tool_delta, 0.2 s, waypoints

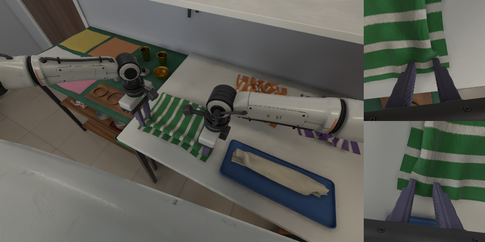R 95 529 248, 0 100 0, 46 0 89, 31. L -154 529 378, 0 100 0, -45 0 -89, 32. Base. Head 18 55. Camera 1334, 0 82 58, 100 0 0

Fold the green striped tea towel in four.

R500497500500500500507 L500504501500500500506 B500500500 E500500
